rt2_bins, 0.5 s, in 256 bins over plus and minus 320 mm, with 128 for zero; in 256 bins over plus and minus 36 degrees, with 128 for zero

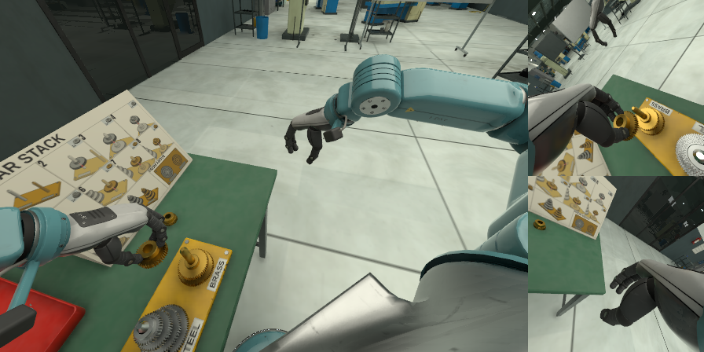R 438 -301 202, 0 0 -100, 98 17 0, 42, tips 15 18 124, 24 75 125, 6 75 125. L 377 82 180, 0 1 -100, -49 87 1, 23, tips 15 -28 124, 24 -66 125, 6 -65 125. Base. Camera 153 -38 524, 60 -32 -73, -48 -88 0

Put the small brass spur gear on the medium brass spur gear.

0 128 128 128 128 128 128 144 128 128 128 128 128 128 128 128 128 127 112 122 128 127 114 232 128 128 128 128 128 128 128 128 128 128 128 128
